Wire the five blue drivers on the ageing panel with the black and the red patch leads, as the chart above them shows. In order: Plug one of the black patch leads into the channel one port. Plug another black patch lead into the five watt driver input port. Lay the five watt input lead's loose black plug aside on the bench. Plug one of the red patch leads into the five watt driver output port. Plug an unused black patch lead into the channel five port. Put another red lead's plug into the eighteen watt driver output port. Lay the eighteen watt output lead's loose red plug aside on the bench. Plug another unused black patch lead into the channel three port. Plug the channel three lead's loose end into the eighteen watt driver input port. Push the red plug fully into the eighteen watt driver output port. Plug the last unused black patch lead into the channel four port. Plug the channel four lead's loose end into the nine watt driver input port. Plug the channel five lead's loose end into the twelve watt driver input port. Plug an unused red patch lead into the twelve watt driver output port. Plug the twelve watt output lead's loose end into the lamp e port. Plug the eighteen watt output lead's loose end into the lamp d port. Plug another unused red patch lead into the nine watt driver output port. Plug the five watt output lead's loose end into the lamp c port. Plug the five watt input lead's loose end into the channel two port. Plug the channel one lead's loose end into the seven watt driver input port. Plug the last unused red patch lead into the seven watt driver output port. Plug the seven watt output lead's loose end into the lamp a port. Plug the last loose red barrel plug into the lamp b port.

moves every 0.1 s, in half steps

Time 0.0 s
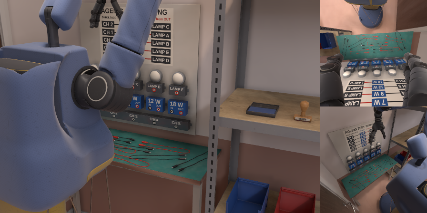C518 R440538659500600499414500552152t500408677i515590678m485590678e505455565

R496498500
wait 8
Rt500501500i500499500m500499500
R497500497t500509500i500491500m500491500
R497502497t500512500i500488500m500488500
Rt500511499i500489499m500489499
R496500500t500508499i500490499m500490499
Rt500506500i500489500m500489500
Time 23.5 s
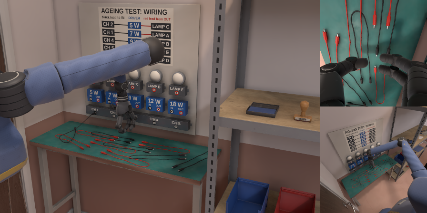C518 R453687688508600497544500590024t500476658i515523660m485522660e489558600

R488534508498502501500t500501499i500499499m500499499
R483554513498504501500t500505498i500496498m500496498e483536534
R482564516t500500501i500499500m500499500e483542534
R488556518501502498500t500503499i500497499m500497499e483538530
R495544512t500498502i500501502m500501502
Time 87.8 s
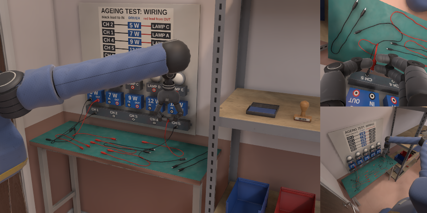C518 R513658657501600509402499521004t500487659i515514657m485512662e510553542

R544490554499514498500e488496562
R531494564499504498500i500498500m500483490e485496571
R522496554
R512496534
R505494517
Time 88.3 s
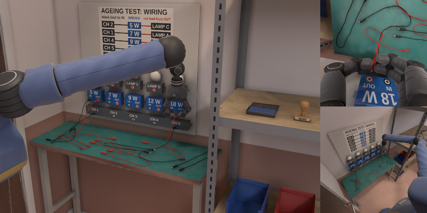C518 R523658670502600507404499527004t500487659i515513658m485512662e507551556

R500494506
R498496501
hold
hold
R499498502
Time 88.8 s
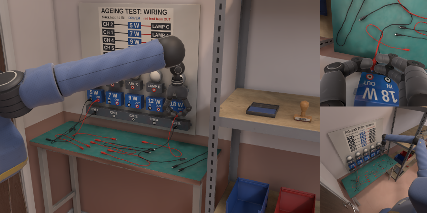C518 R523658672502600508404500527004t500487659i515513658m485512662e507551557

R502496508
R503496512
R506496513498500499500
R504498513
R501496512
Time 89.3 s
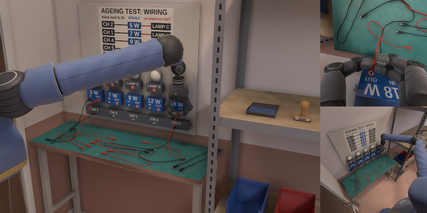C518 R525658675502600507404501527004t500487659i515513658m485512662e505551562

R503496510
R503496512
R504496513
R504494515
R504494515i500499500m500482489
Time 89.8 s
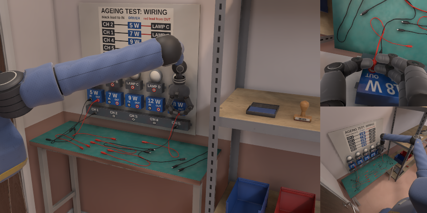C518 R526658677502600506404501527003t500487659i515514658m485512662e504551565

R504496513t500512493i500496498m500485493
hold
R500494508
hold
hold
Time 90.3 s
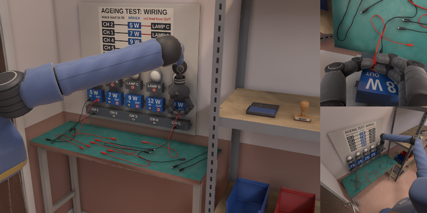C518 R527658678503600508404501527003t500487659i515514658m485512662e504552566

Rt500509494i500497498m500488494
R497494503t500503498i500499499m500496498
Rt500499500i500501500m500501500
Rt500498500i500502500m500502500
R498494501t500496500i500504500m500504500
Rt500495500i500505500m500505500
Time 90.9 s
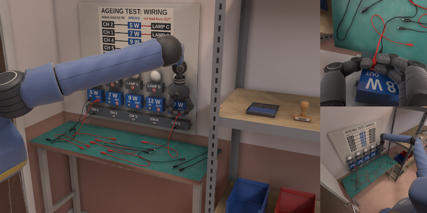C518 R527658678503600508404501527007t500485659i515516658m485514662e505552565

R495484497t500490499i500509501m500512499
R491472490t500492499i500506501m500512498
R479460471502502499500i500503501e506484469
R467456455506504498500t500499500i500500501m500501500
R445458453512506497500m500498500
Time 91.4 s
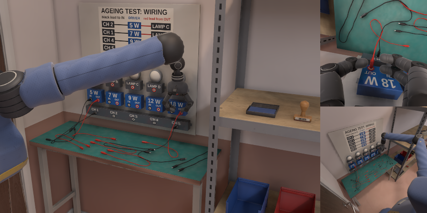C518 R523651673504599510404501528026t500476658i515523659m485526660e506548556

R422468468515508496500m500497500
R403480503519508493500m500498500
R391492533519508495500e501504498
R387502549517508495500e497502519
R393510547517506495500e497512528
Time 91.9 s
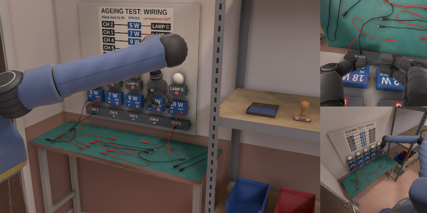C518 R501646675511596524406502535024t500476659i515522660m485523660e508548549

R416530541516504498500e499520527
R443550535514504498500e500528529
R475574528e502540529
R496592522e503548526
R507598519e504552522
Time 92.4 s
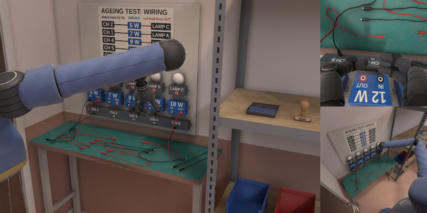C518 R485664686515593533408501539024t500476659i515522660m485523660e508555558

R509596518e503554524
R508592514e502548520
R508584514e500544521
R505562511
R506536507502500499500
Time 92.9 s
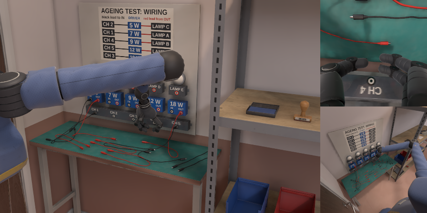C518 R487688691515593534408501539024t500476659i515522660m485523660e507566565

R502516501
hold
hold
hold
hold
R499498498
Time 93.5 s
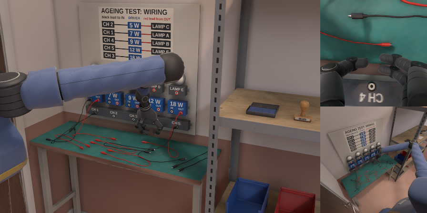C518 R487690691515593534408500539024t500476659i515522660m485523660e507568566

hold
hold
hold
R499504504
R501514510
R503528518
